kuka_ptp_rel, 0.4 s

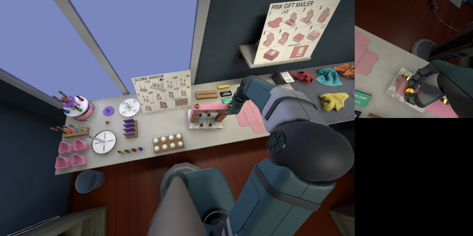R joints -63 40 88 52 171, 332 519 280, 19 57 -80, -25 -76 -60, 18, tips 14 31 124, 23 62 125, 6 65 125. Torso joints 766. Base. Head 80 67. Camera -51 229 913, 7 39 -92, 99 -17 0

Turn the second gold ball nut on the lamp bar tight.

PTP_REL {A1 -0.05, A2 -0.19, A3 0.16, A4 -0.04, A5 0.35}
GRIP(20.8)
SET_thumb({thumb_x -1.0, thumb_y -7.9, thumb_z 1.2})
SET_index({index_x 0.2, index_y 4.7, index_z 0.8})
SET_middle({middle_x 0.5, middle_y 5.2, middle_z 1.2})
